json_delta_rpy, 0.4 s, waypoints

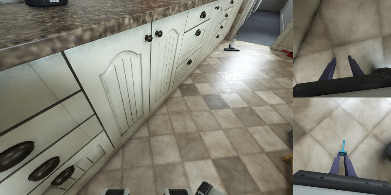R 147 -332 54, -23 -20 -95, -66 75 0, 17. L 57 347 45, 0 0 -100, 0 -100 0, 50. Base. Head 0 46. Camera 151 0 993, 70 0 -72, 0 -100 0

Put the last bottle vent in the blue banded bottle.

{"right": {"position": {"x": -0.1, "y": -0.8, "z": 26.7}, "rotation": {"roll": 0.1, "pitch": 0.2, "yaw": -0.1}, "grip": 0.07}, "left": {"position": {"x": -0.2, "y": 0.1, "z": 0.3}, "rotation": {"roll": 0.1, "pitch": 0.0, "yaw": 0.0}}}
